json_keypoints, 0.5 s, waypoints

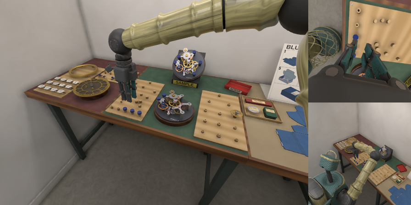R 625 218 92, 0 -1 -100, 95 -33 1, 23. Base. Camera 135 16 451, 78 14 -61, 17 -99 0
{"arm": {"points": [624.5, 219.1, 212.3, 604.5, 225.3, 92.2, 645.5, 211.1, 92.5]}, "base": [0.0, 0.0, 0.000]}

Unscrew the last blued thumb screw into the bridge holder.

{"arm": {"points": [681.9, 102.3, 218.8, 668.7, 118.2, 98.6, 695.1, 83.8, 99.0]}, "base": [-0.1, 0.0, 0.001]}
